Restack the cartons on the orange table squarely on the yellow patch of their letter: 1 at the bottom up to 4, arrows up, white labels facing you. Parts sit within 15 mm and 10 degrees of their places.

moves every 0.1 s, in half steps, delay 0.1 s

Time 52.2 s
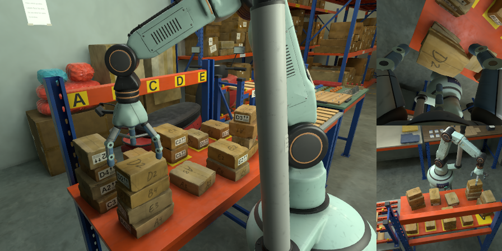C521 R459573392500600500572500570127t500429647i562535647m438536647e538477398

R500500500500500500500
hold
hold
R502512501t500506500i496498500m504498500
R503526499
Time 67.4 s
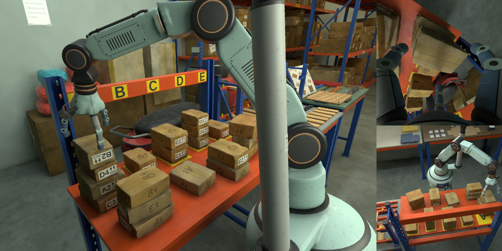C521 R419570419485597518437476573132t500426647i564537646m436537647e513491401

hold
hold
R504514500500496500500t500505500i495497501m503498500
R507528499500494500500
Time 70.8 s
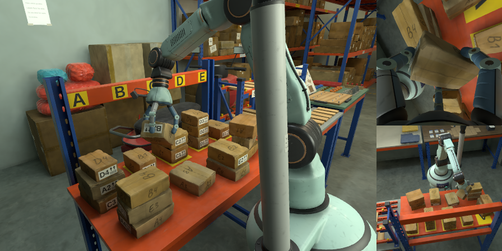C521 R476575440486589456525546585099t500440648i549526647m450527647e542479415

R613506543465556516500
R612506540468556520500
R613506538471556523500
R613508538473556527500
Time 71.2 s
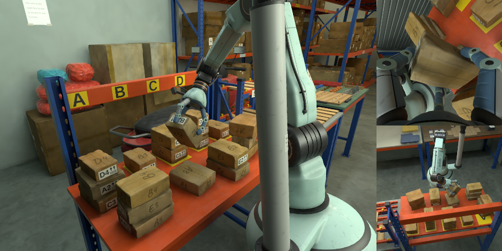C521 R499576449452570448547571553099t500440648i549526647m450527647e552478418

R613508538476556530500
R611508537480556532500
R608512534483554534500
R603516531486552533500
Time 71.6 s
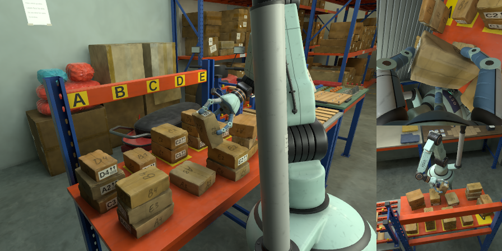C521 R523577458418546467542589519099t500440648i549527647m450527647e563481429

R585520527490544529500
R566524520496532522500
R541524512497520514500
R520520505499510506500
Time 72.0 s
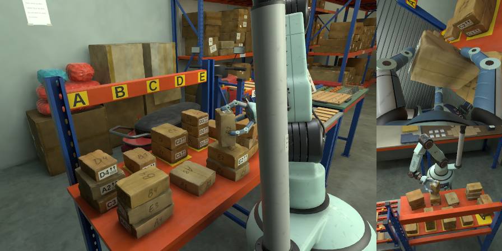C521 R540580464404526492526597502099t500440648i549527647m450527647e576488440

R506512501499504502500
hold
hold
hold
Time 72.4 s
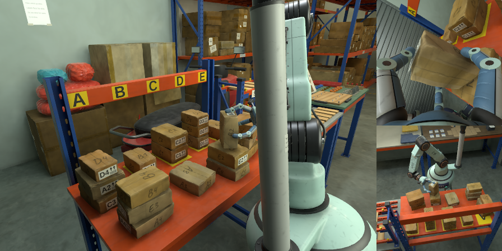C521 R541582465403524495524597501099t500440648i549527647m450527647e578489442

R500504500i484495499
R500510500
R500514500
R500512500
R500508500
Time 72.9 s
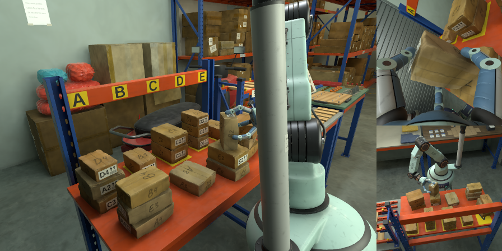C521 R541585465403524495524597501099t500440647i549527647m450527647e579490444

hold
R500502500m516496499
Ri483497499
Rt500505501i488497500m512497500
Rt500502500i496499500m504499500
R500498500t500499500i501501500m499501500
R511492501t500497500i502502500m497502500
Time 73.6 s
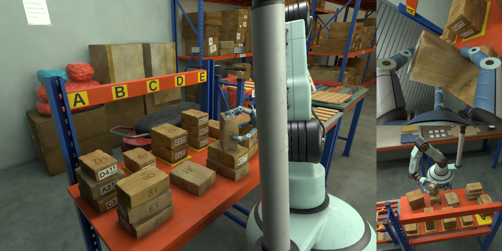C521 R541585465403524495524597501101t500439647i551525647m450527647e579490444

R522482500499498497500t500495500i504503500m496503500
R529460501501494494500t500486500i514510500m486509500
R530438504502490492500t500489499m488508500
R521416504502486487500i508507499m493506499
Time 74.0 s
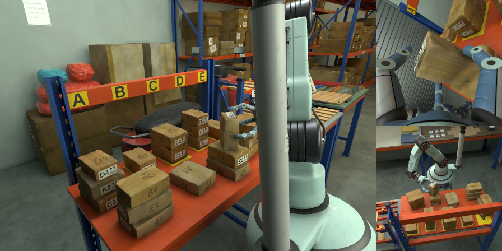C521 R546579465404527492527596502123t500428648i560532647m440533647e578486437

R512402504501480480500t500499499i501502499
R499412502504474473500t500501500m500501500
R490430502509468469500
R487456505511462465500i500501500
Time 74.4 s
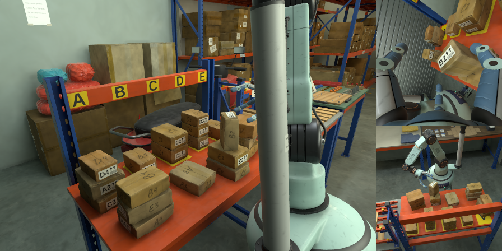C521 R548560465413544478542590511131t500426647i564536646m436537646e567477421

R485478504514456462500
R483490503519456462500
R482496500523456462500
R482496500527454464500
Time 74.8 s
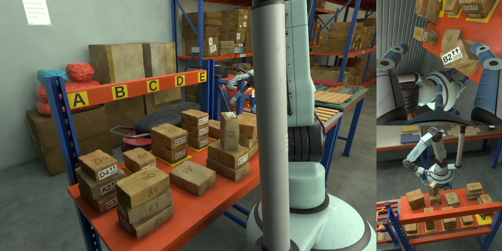C521 R545556465440570461558572538132t500426647i564537646m436537647e561475414

R482496500530454466500
R482498500529450472500
R479498498527444478500
R478500500522434487500
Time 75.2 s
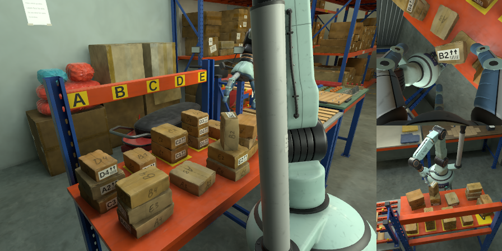C521 R542556465473589463551546573132t500426647i564537646m436537647e557474406

R476500499516424495500
R474500498507416499500
R471500499502412501500
R470502498498410499500
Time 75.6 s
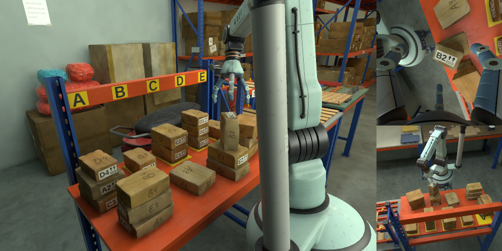C521 R538556465499593464502536593132t500426647i564537646m436537647e556474406

R470502498496412498500
R474502498488420496500
R476500499482430491500
R478502500476440481500
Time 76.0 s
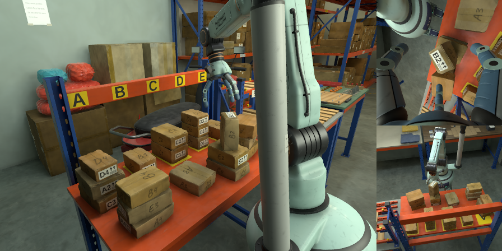C521 R533556464525591466447542574132t500426647i564537646m436537647e552476411

R480504499474446471500
R480504499472452466500
R483506498474456462500
R483514498478456460500
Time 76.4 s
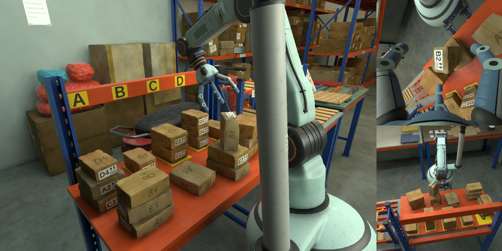C521 R529556464557575466436566538132t500426647i564537646m436537647e540482421

R484526496483456458500
R482550496486454455500
R485572495489456454500
R487584496493460461500
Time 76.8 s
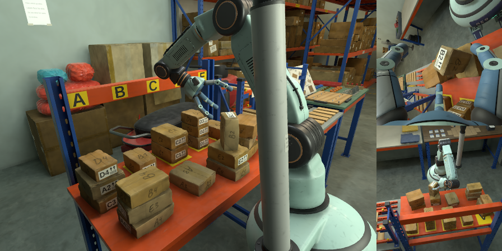C521 R527564464587547483454588509132t500426647i564537646m436537647e525491426

R488584496496466467500
R493564496500476478500
R497542496500484487500
R499520497501492494500
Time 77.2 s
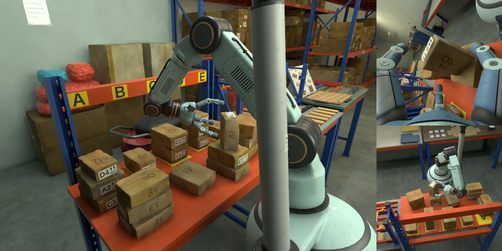C521 R525579464597526503474597499132t500426647i564537646m436537647e513501429

hold
hold
hold
R512504499t500505500i495497500m504498500
